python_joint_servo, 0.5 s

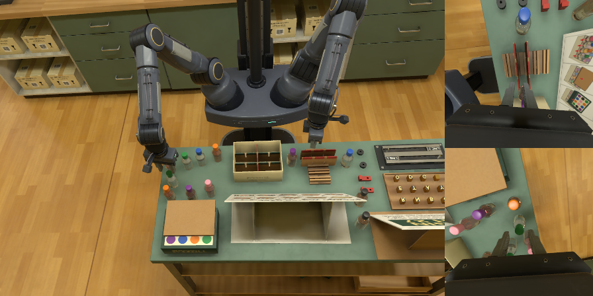R joints 22 23 12 95 -28 61 13, 460 -345 131, 0 0 -100, -19 -98 0, 40. L joints -20 13 -14 120 -22 51 100, 364 203 131, 0 0 -100, 98 -18 0, 17. Torso joints 501. Base. Camera 1120 -7 1255, -55 -10 -83, -2 99 -10
right.servo_j([0.385, 0.408, 0.208, 1.657, -0.493, 1.062, 0.233])
right.gripper.move(0.040)
left.servo_j([-0.350, 0.234, -0.242, 2.096, -0.382, 0.890, 1.752])
left.gripper.move(0.017)
torso.move(0.501)
base.move(0.000, 0.000, 0.000)

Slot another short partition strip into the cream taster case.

left.servo_j([-0.295, 0.277, -0.311, 2.134, -0.395, 0.778, 1.852])
